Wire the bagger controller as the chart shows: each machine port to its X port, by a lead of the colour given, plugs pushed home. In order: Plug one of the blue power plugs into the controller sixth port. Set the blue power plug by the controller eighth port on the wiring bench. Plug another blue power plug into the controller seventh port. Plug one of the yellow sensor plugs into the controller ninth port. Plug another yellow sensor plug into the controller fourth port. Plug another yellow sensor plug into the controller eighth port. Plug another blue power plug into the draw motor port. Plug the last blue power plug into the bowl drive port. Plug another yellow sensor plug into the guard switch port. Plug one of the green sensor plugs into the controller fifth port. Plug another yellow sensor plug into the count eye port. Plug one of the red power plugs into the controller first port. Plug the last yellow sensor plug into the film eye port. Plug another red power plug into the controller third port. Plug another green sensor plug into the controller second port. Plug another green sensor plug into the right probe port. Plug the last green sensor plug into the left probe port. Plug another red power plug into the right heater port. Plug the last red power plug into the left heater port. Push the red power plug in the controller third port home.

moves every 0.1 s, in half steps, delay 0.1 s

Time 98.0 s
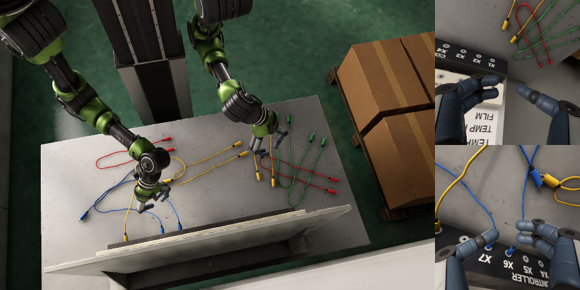C568 R444808317512598485568503574025t500479630i512521630m488520630e381747390 L542767350527585455585500552024t500521629i512480631m488480631e484737446

R588500575501450497500 L537490523502476499500
R588500575501452497500 L521494512
R588500575501452497500
R589500577502450496500
R589500577502450496500
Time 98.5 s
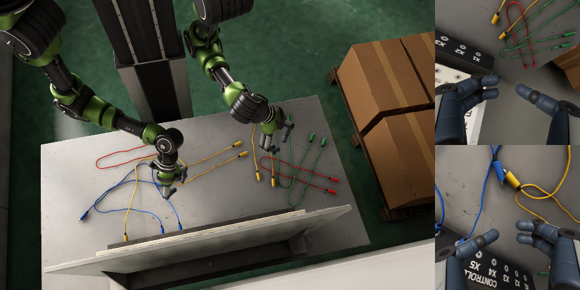C568 R462808332517598490538503592025t500479630i512521630m488520630e380747387 L550765354535585460575500566024t500521629i512480631m488480631e482739441

R586500577502450496500
R586500577501452497500
R586500577501452497500
R588500575502452499500
R588498575502450499500
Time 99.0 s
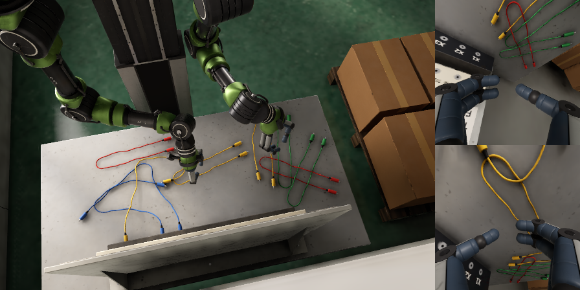C568 R481808348521598497504502600025t500479630i512521630m488520630e385747384 L550765354535585460575500566024t500521629i512480631m488480631e483739441

R588498575503450498500
R586498577503450498500
R589498577503452498500
R589500577501454497500
R586502577501460497500
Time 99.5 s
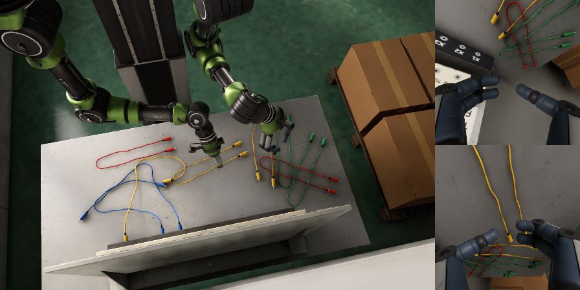C568 R499808364521598506469501595025t500479630i512521630m488520630e396747382 L550765354535585460575500566024t500521629i512480631m488480631e483739441

R579508569502470499500
R563518556502480499500
R544526540
R523524523
hold
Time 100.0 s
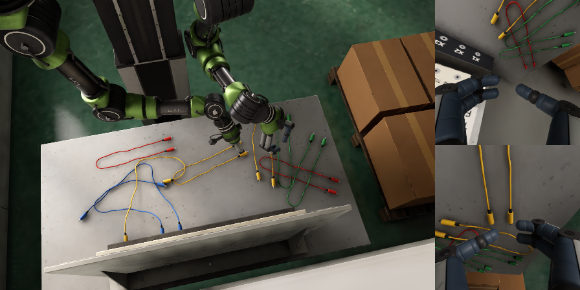C568 R515811377519598510450501587025t500479630i512521630m488520630e409746383 L550765354535585460575500566024t500521629i512480631m488480631e483739441

hold
hold
hold
hold
hold
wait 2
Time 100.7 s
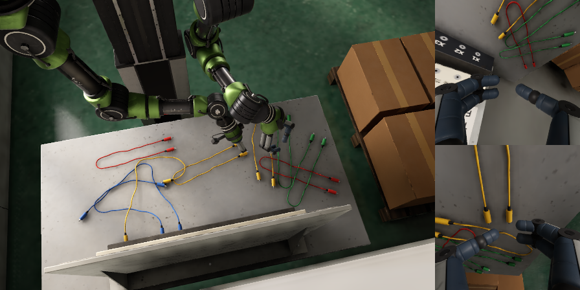C568 R516813379520597511450501586025t500479630i512521630m488520630e411745384 L550765354535585460575500566024t500521629i512480631m488480631e482739441

L496498501
hold
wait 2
R499522506500504500500
R497544509500510500500
R496558512501512502500
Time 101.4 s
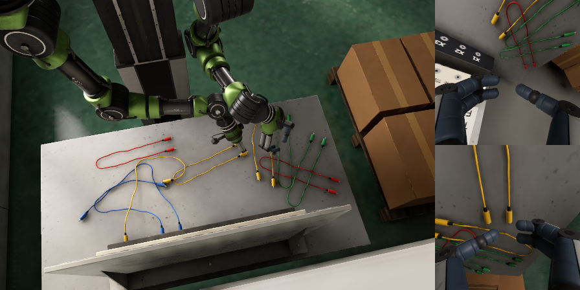C568 R516814379520597511451501587025t500479630i512521630m488520630e411745384 L549765354535585460576500566024t500521629i512480631m488480631e483739441

R497560509501512502500
R497550507
R498542504
R497532502
R498524501
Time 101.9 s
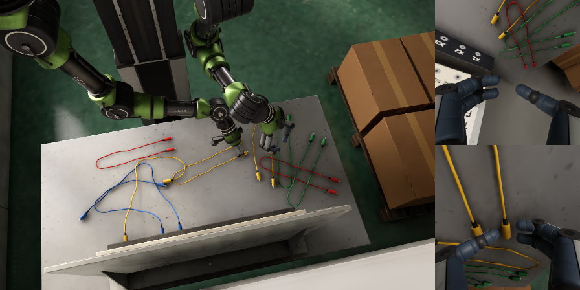C568 R516825380520598510456500590025t500479630i512521630m488520630e415744384 L550765354535585460575500566024t500521629i512480631m488480631e483739441

R497514499
hold
hold
Ri500500501
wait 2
Rt500505500i500496501m500495500
hold
Rt500505500i500496501m500495500
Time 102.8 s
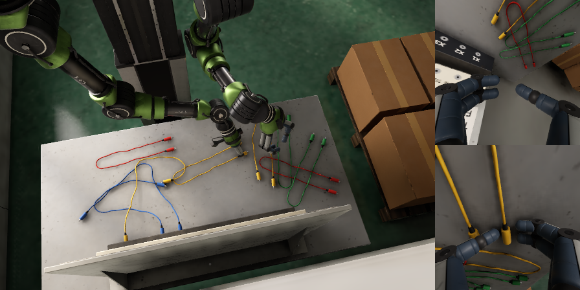C568 R516828380520598510456500590022t500480629i512519630m488519630e416744385 L549765354535585460575500566024t500521629i512480631m488480631e483739441

Rt500505500i500496501m500495500
Rt500505500i500496501m500495500
Rt500505500i500496501m500495500
Rt500499500i500496501m500501500
Rt500501500i500501501m500499500
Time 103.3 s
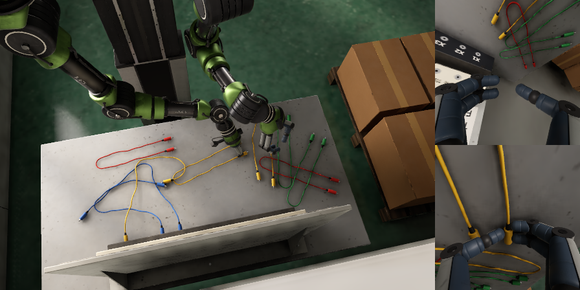C568 R516828380520598510456500590008t500487629i512513630m488513631e416744385 L549765354535585460575500566024t500521629i512480631m488480631e483739441

Rt500504498i500499499m500496498
Rt500508495i500496498m500493497
Rt500510494i500494497m500492496
Rm500492496
hold
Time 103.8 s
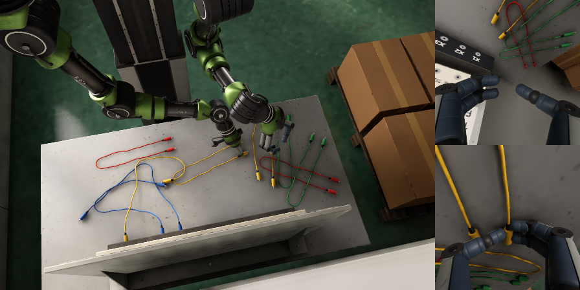C568 R516828380520598510456500590006t500489628i512512629m488512631e416744385 L550765354535585460575500566024t500521629i512480631m488480631e483739441

hold
R497484499t500513491i500490495m500488493
R497466495t500516488i500487493m500485491
R494446485500506500500t500515490m500486492
R487438470500514500500t500510494i500490495m500489494
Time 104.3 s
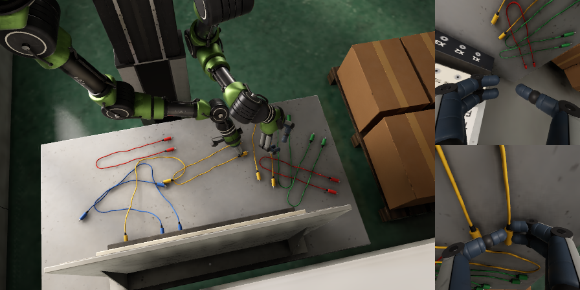C568 R516826380520598510456500590004t500491626i512512630m488512631e415744384 L550765354535585460576500566024t500521629i512480631m488480631e483739441

R481448455500526500500
R476464444498538501500
R476480437498546501500t500512493i500489494m500487493
R475490435498548501500
R475496435498550501500
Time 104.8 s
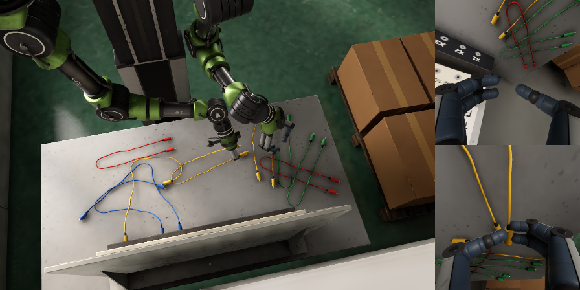C568 R512817371521598506474500597004t500491626i512512630m488512631e412745383 L549765354535585460576500566024t500521629i512480631m488480631e483739441

R474498438498550501500m500487492
R476498437498550501500
R476498437498550501500
R476496437498550501500
R476496437498550501500
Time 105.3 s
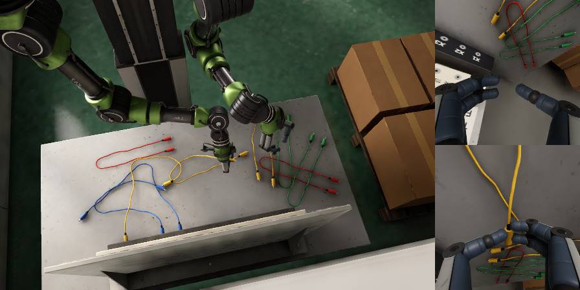C568 R508816357521598498510500600004t500491626i512512630m488512631e413745381 L550765354535585460576500566024t500521629i512480631m488480631e483739441

R476496437499550503500
R476498437499550503500
R476498437499550503500
R476498437498548501500
R474498438498548501500
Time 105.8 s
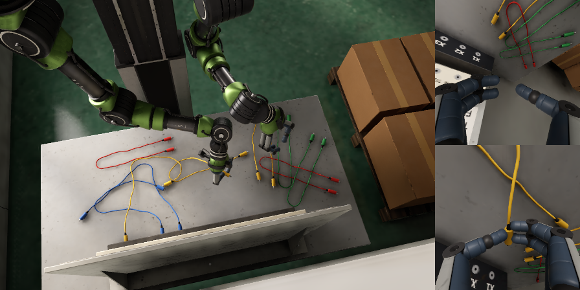C568 R503816344518598490544501590004t500491626i512512630m488512631e417743378 L550765354535585460576500566024t500521629i512480631m488480631e483739441

R474498438498550501500
R476496437499550503500
R476496437501550502500
R478496435501550502500
R476498437501550502500
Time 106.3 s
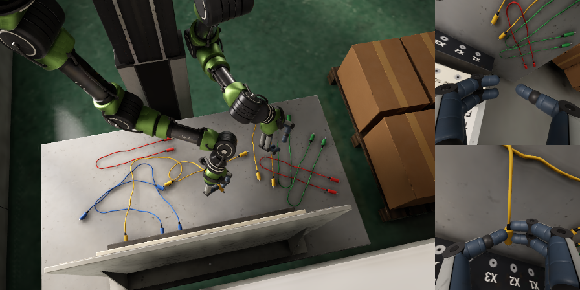C568 R498815330512598485573501569004t500491626i512513630m488512631e423741374 L550765354535585460575500566024t500521629i512480631m488480631e483739441

R478502435499550503500
R481506433499548503500
R486512434498540501500
R490516436500530500500 L498498501
R495520447500518500500
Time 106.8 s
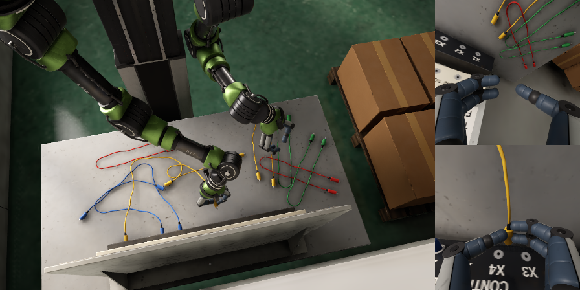C568 R494816316505598482592502540004t500491626i512512630m488512631e431737366 L550765354535585460575500566024t500521629i512480631m488480631e483739441

R499518460t500512492i500487493m500486492
R500512476
Rt500513491m500485491
Rt500510494i500489494m500488493
Ri500490494
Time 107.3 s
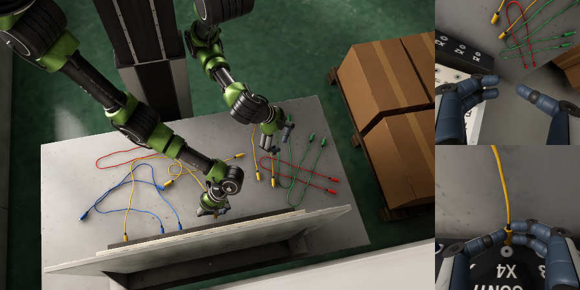C568 R494820308504598482595502532004t500491626i512512630m488512631e437732360 L550765354535585460575500566024t500521629i512480631m488480631e483739441

hold
hold
hold
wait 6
R497498499
R498496497503502501500
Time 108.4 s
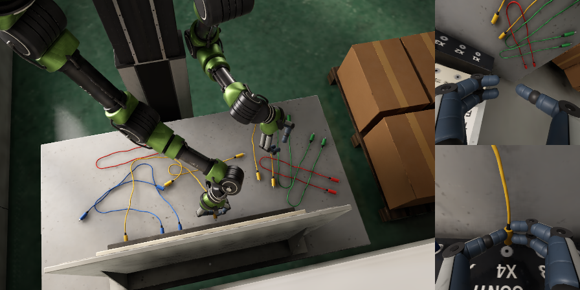C568 R494820308504598482595502533004t500491627i512512630m488512631e437732360 L550765354535585460575500566024t500521629i512480631m488480631e483739441

R497496492506502501500
R499496488508504502500
R498496487508502502500
R498498487
R499498488
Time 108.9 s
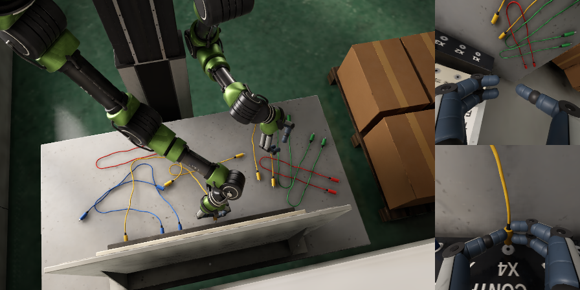C568 R494820306503599486595502531004t500491627i512512630m488512631e439730357 L550765354535585460575500566024t500521629i512480631m488480631e483739441

R499498488
R500498490
R500496490
R502496489
R501496487
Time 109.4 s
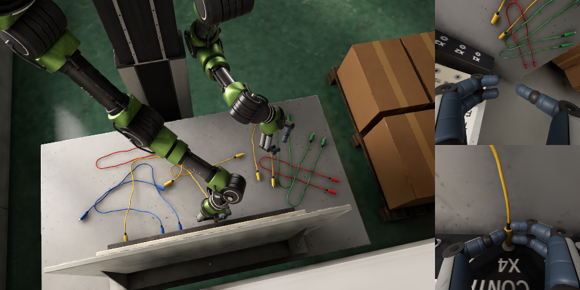C568 R494819304502599487595502531004t500491627i512512630m488512631e441728355 L550765354535585460575500566024t500521629i512480631m488480631e483739441

R500496486t500507496i500492496m500490495
Rt500505498i500494497m500492496
Rt500504499i500495498m500493497
Rt500502500i500497498m500495497
Rt500501500i500497498
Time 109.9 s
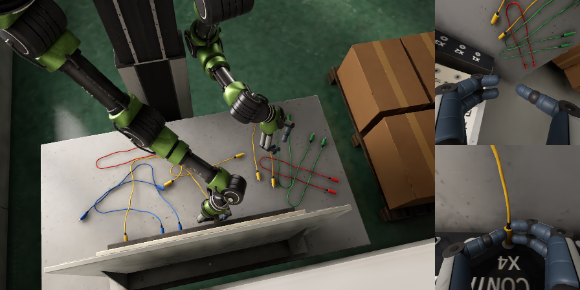C568 R494819303502599487595502532005t500491627i512513631m488513632e442727354 L550765354535585460575500566024t500521629i512480631m488480631e483739441

Rm500495498
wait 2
Rt500503499i500495498m500494497
hold
Rt500504498i500495497
hold
Rt500505497i500494496m500493496
hold
Rt500506497i500493496m500492496
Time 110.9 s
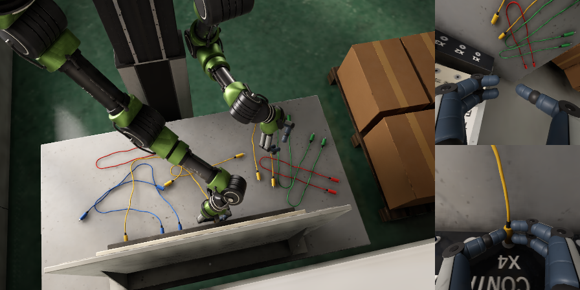C568 R494819303502599486595502532005t500490628i512513631m488513631e442727354 L550765354535585460575500566024t500521629i512480631m488480631e483739441

hold
hold
Rt500507496i500492496m500491495
hold
Rt500508495i500491495m500490494
hold
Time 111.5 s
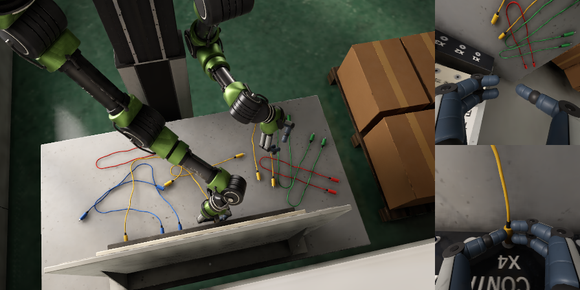C568 R494819303502599486595502532005t500491627i512513631m488513631e442727354 L550765354535585460575500566024t500521629i512480631m488480631e483739441

hold
Rt500509495i500490494m500488493
hold
Ri500489494
hold
Rt500510494i500488493m500487492
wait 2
R500498493t500511493i500487492m500485491
R501498487
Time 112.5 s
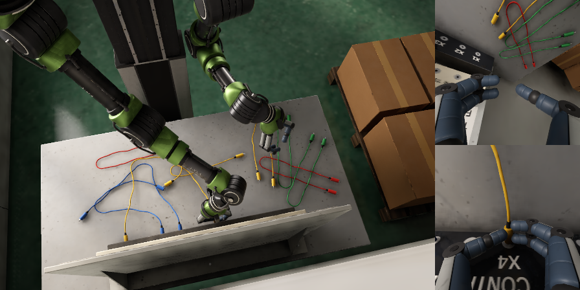C568 R494819303502599487595502532004t500491627i512513631m488513631e442727354 L550765354535585460575500566024t500521629i512480631m488480631e483739441

R501496484t500512493i500486492
R504494481
R504494478499502498500t500513492i500485491m500484490
R503494476
R502496479
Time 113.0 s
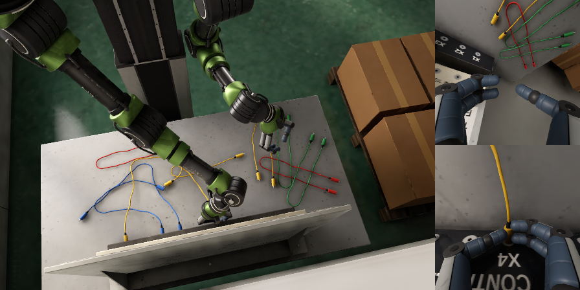C568 R495819301502599487595502531004t500492627i512513631m488513631e443725352 L550765354535585460575500566024t500521629i512480631m488480631e483739441

Rt500515489m500483490
hold
hold
hold
R501494494t500511492i500488493m500487493 L493518493501502502500
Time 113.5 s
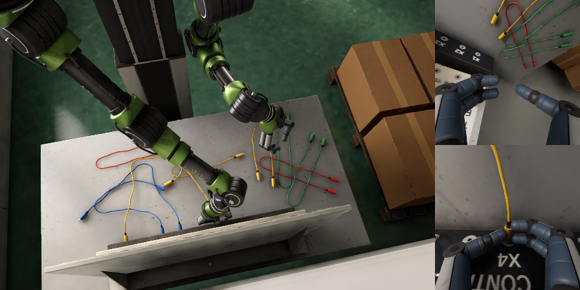C568 R495819301502599487595502531004t500492627i512513631m488513631e444724352 L550765355535585460575500566024t500521629i512480631m488480631e483739441

R497494507t500504498i500496498m500495498 L489536491502506503500
Rt500499500i500501500m500501500 L484558487507516507500
R496496508t500498500i500502500m500502500 L478574486511524509500
Rt500496500i500503500m500503500 L475584488515532511500
R497494507t500495500i500504499m500504499 L473590489518536512500
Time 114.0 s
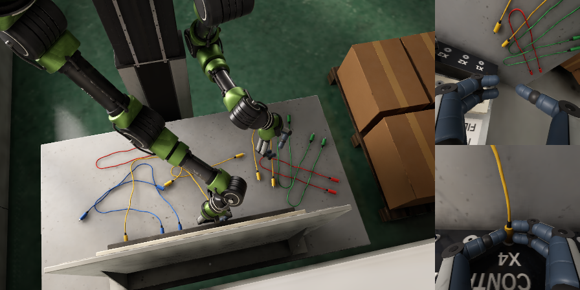C568 R495819302503599486595502531008t500490627i512515632m488515632e442727353 L547775352528588461581500558024t500521629i512480631m488480631e482738441

R493480512t500491501i500507499m500506499 L473592489520538511500
R489464520t500492502i500504499 L471596486520538511500
R476448526t500494502i500502500m500503500 L471596486520538508500
R462440526500498500500m500501500 L471596486520536508500
R440440522500494500500 L474592486519534506500
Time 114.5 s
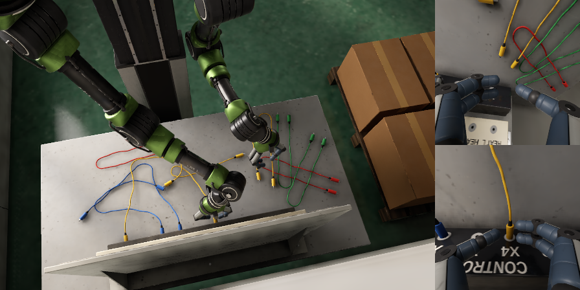C568 R493813305503599486595502531023t500480629i512520631m488520631e437731357 L541795349511595469594500534024t500521629i512480631m488480631e483739439

R418444518499490498500 L478586489518532505500
R396448511497486499500 L483574492512524504500
R378452506496482498500 L488560496508514502500
R366454502496480498500 L492538498
R359454500496478498500 L496518501
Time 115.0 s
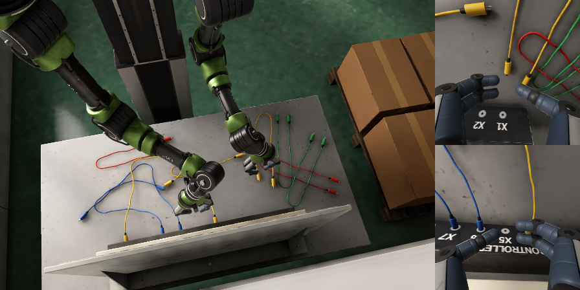C568 R475802307506599485592501539024t500479629i512520631m488520631e417742367 L538812347503598478599500517024t500521629i512480631m488480631e486741435

R357452501496478498500
R356452499494478499500
R357454501494478499500
R357454501494476499500
R357454501494476499500
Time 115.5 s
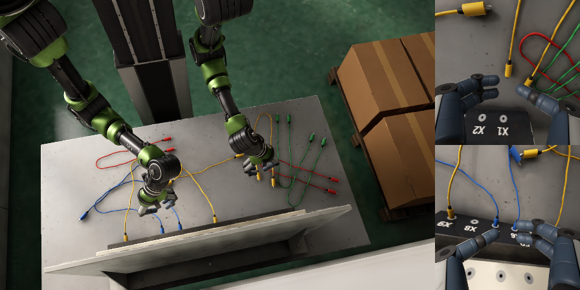C568 R446792307510598484585500553024t500479629i512520631m488520631e393747381 L537813347503598478599500517024t500521629i512480631m488480631e487742435

R359452500494478499500
R360452501496478498500
R362452500496478498500
R362454500496478498500
R365454501494478499500
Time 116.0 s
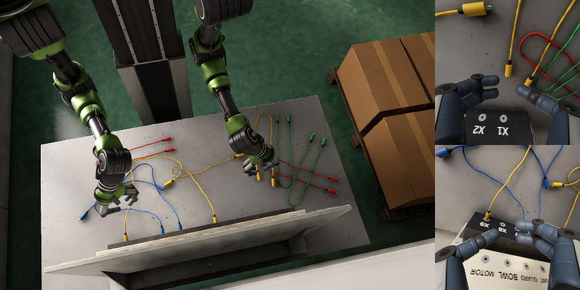C568 R417782307515598484574499567024t500479629i512520631m488520631e380745399 L537813347503598478599500517024t500521629i512480631m488480631e487742435

R372456501494480499500
R378458499494480499500
R385462499496482498500
R388464499497482499500
R385462499497484499500
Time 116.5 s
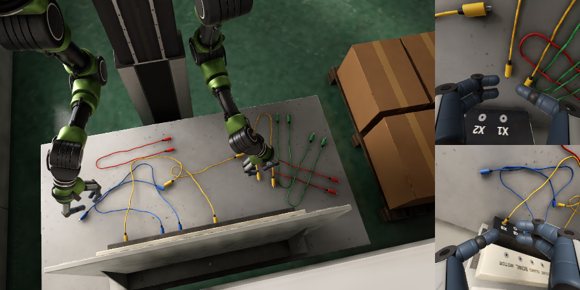C568 R391774307520597485564499577024t500479629i512520631m488520631e389743412 L537813347504598478599500517024t500521629i512480631m488480631e487742435

R384462497497484499500
R387462498497488499500
R398466500498492501500
R428476501
hold
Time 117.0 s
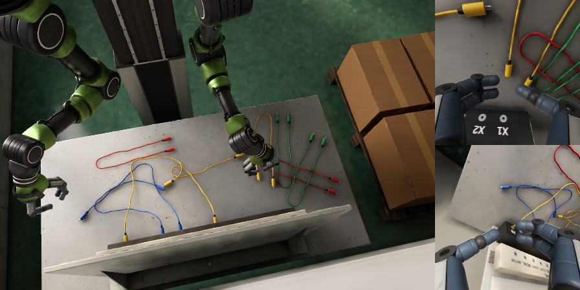C568 R368766306522596485557500582024t500479629i512520631m488520631e399745403 L537813347504598478599500517024t500521629i512480631m488480631e487742435

hold
hold
R499498503500500500500
hold
hold
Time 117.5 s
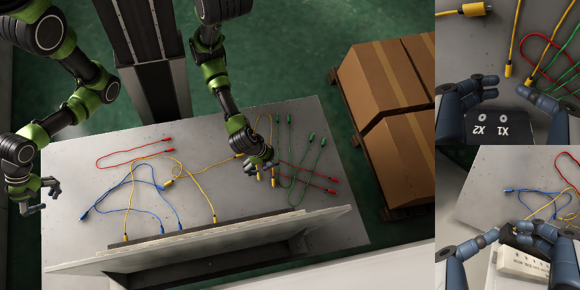C568 R365765306522596485556500583024t500479629i512520631m488520631e399745400 L537813347504598478599500517024t500521629i512480631m488480631e487742435

hold
hold
hold
R503500501 L501500502
hold
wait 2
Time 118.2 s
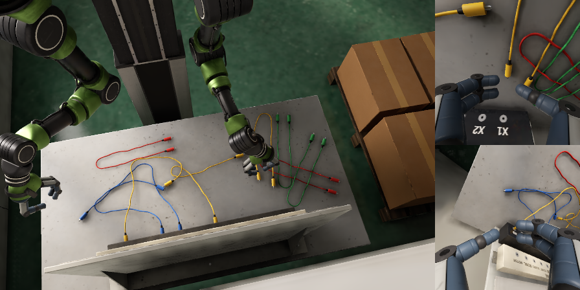C568 R366766306522596485556500583024t500479629i512520631m488520631e399745400 L537813347504598478599500517024t500521629i512480631m488480631e487742435

L502522503498502501500
L502542506
L502558506497502499500
L501558504499502498500
L501550504
L499540503
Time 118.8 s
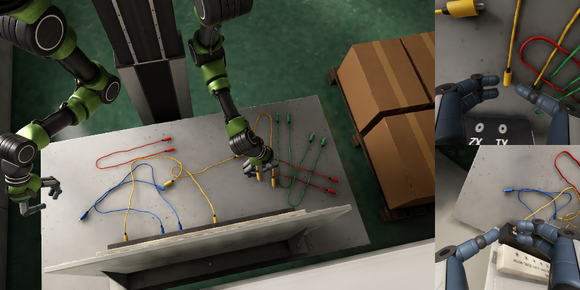C568 R366766306522596485556500583024t500479629i512520631m488520631e399745400 L538821348503597477599500516024t500521629i512480631m488480631e487742434

L499530503
L501522502
L501514502
hold
hold
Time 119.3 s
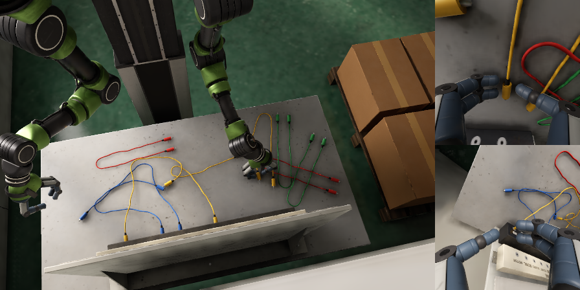C568 R366766306522596485556500583024t500479629i512520631m488520631e399745400 L538827348503597477599500516024t500521629i512480630m488480631e487743432

hold
Lt500496500i500503501m500504500
Li500504501m500505500
Lt500496500m500505500
Lt500496501i500504501m500505500
Lt500496501i500504501m500505500
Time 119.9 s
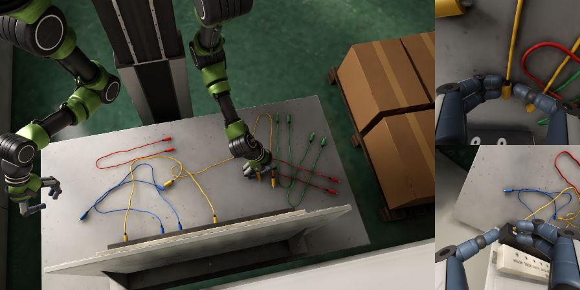C568 R366766306522596485556500583024t500479629i512520631m488520631e399745400 L538828348503597478599500516016t500517629i512484629m488484631e487743432

Lt500496500i500504501m500505500
Lt500495500i500504501m500502500
Lt500501500i500504501m500499500
Lt500499499i500500501m500502499
Lt500495497i500502499m500506497
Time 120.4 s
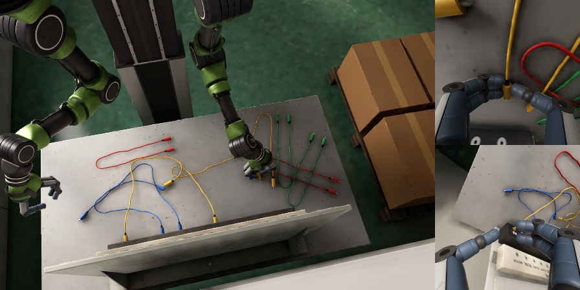C568 R366766306522596485556500583024t500479629i512520631m488520631e399745400 L538828348504597477599500516008t500513630i512488630m488487631e487743432

Lt500491495i500504498m500508496
Lt500490494i500505497m500508496
Lm500508496
Li500506498
hold
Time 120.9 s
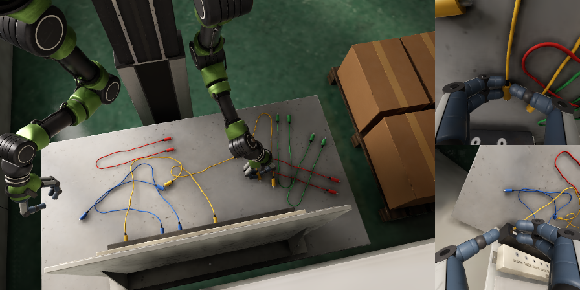C568 R366766306522596485556500583024t500479629i512520631m488520631e399745400 L538828348503597478599500516006t500511628i512489629m488488631e487743432

Li500506498
hold
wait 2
L498484501t500487492i500510495m500512493
L495466503t500484488i500513493m500515491
L482448505t500485490i500512494
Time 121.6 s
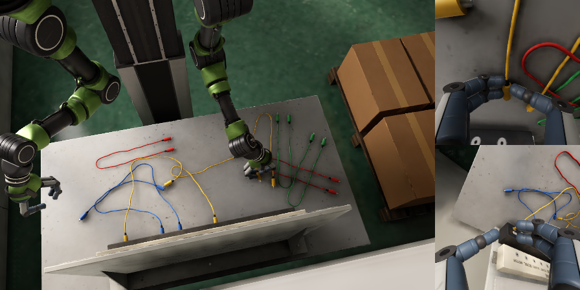C568 R366766306522596485556500583024t500479629i512520631m488520631e399745400 L538827348503597478599500516005t500510627i512489629m488488631e487743432

L462440512t500489494i500509496m500512494
L430448519t500490495i500509495
L403464525500502500500t500489494i500511494m500513493
L389480525t500487492i500512493m500514492
L385490520t500486490i500514492m500516490
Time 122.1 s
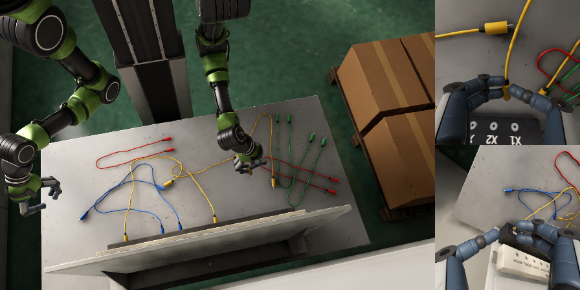C568 R366766306522596485556500583024t500479629i512520631m488520631e399745400 L525817351504597478599500515004t500509627i512488630m488488631e491740441

L385496513501502502500t500485489i500515491
L382498505
L376500503501504502500
L366498500
L360498501503504501500
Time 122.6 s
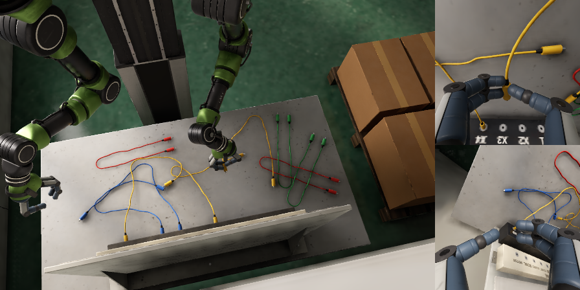C568 R366766306522596485556500583024t500479629i512520631m488520631e399745400 L501816353504597477599499514004t500509626i512489630m488488631e512739441

L354498499
L352498497500506507500
L353498494496510512500
L356498487494512516500
L356498477494512516500
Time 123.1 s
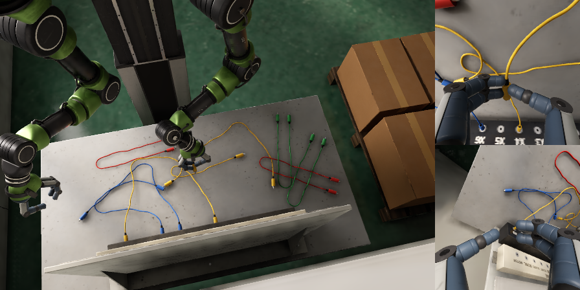C568 R366766306522596485556500583024t500479629i512520631m488520631e399745400 L472815352500597476600502509004t500509626i512489630m488488631e517744422

L359498464496510515500
L364496450498508511500
L376496430501506504500
L390496410503502498500
L413496390507498493500
